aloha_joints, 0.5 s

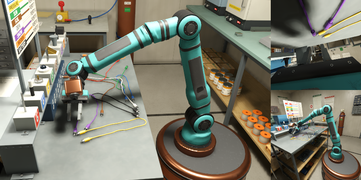R joints -8 12 104 59 67 -107, 747 276 871, 3 80 -60, -100 3 0, 31. Base. Camera 594 1147 1521, -10 -86 -51, -99 10 4
[-0.141, 0.217, 1.813, 1.034, 1.169, -1.862, 0.29, 0.000, 0.000, 0.000]

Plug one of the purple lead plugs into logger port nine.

[-0.146, 0.230, 1.821, 1.051, 1.169, -1.894, 0.29, 0.000, 0.000, 0.000]
